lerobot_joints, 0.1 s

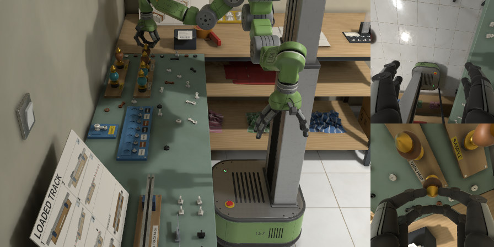R joints 17 20 13 77 126 140 136, 540 -333 96, 1 0 -100, 90 -45 1, 17, tips 18 -16 131, 18 17 131, -18 5 129, -18 -5 129. L joints 94 -30 88 58 110 159 -160, 54 565 210, 0 0 -100, 100 7 0, 126, tips 18 74 147, 18 -74 147, -18 -74 147, -18 74 147. Torso joints 753. Base. Camera 348 1728 1016, 0 -83 -56, -100 0 -1
{"right_j1.pos": 16.7, "right_j2.pos": 19.6, "right_j3.pos": 13.1, "right_j4.pos": 76.9, "right_j5.pos": 126.0, "right_j6.pos": 140.4, "right_j7.pos": 135.6, "right_grip.pos": 14, "right_thumb_x.pos": 18.1, "right_thumb_y.pos": -16.0, "right_thumb_z.pos": 131.1, "right_index_x.pos": 18.4, "right_index_y.pos": 17.4, "right_index_z.pos": 131.4, "right_middle_x.pos": -18.4, "right_middle_y.pos": 4.8, "right_middle_z.pos": 129.0, "right_ring_x.pos": -18.4, "right_ring_y.pos": -5.2, "right_ring_z.pos": 129.3, "left_j1.pos": 94.4, "left_j2.pos": -29.5, "left_j3.pos": 88.1, "left_j4.pos": 58.2, "left_j5.pos": 110.5, "left_j6.pos": 159.1, "left_j7.pos": -160.2, "left_grip.pos": 100, "left_thumb_x.pos": 18.4, "left_thumb_y.pos": 74.0, "left_thumb_z.pos": 146.6, "left_index_x.pos": 18.4, "left_index_y.pos": -74.1, "left_index_z.pos": 146.5, "left_middle_x.pos": -18.4, "left_middle_y.pos": -74.1, "left_middle_z.pos": 146.5, "left_ring_x.pos": -18.4, "left_ring_y.pos": 74.1, "left_ring_z.pos": 146.5, "t1.pos": 753.4, "forward.pos": 0.0, "left.pos": 0.0, "turn_left.pos": 0.0}

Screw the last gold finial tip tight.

{"right_j1.pos": 16.7, "right_j2.pos": 19.7, "right_j3.pos": 12.9, "right_j4.pos": 76.9, "right_j5.pos": 126.0, "right_j6.pos": 140.3, "right_j7.pos": 136.2, "right_grip.pos": 13, "right_thumb_x.pos": 18.0, "right_thumb_y.pos": -17.5, "right_thumb_z.pos": 131.1, "right_index_x.pos": 18.4, "right_index_y.pos": 18.0, "right_index_z.pos": 131.9, "right_middle_x.pos": -18.4, "right_middle_y.pos": 4.9, "right_middle_z.pos": 129.0, "right_ring_x.pos": -18.4, "right_ring_y.pos": -5.2, "right_ring_z.pos": 129.3, "left_j1.pos": 94.3, "left_j2.pos": -29.6, "left_j3.pos": 88.1, "left_j4.pos": 58.3, "left_j5.pos": 110.5, "left_j6.pos": 159.1, "left_j7.pos": -160.2, "left_grip.pos": 100, "left_thumb_x.pos": 18.4, "left_thumb_y.pos": 74.0, "left_thumb_z.pos": 146.6, "left_index_x.pos": 18.4, "left_index_y.pos": -74.1, "left_index_z.pos": 146.5, "left_middle_x.pos": -18.4, "left_middle_y.pos": -74.1, "left_middle_z.pos": 146.5, "left_ring_x.pos": -18.4, "left_ring_y.pos": 74.1, "left_ring_z.pos": 146.5, "t1.pos": 753.3, "forward.pos": 0.0, "left.pos": 0.1, "turn_left.pos": 0.0}
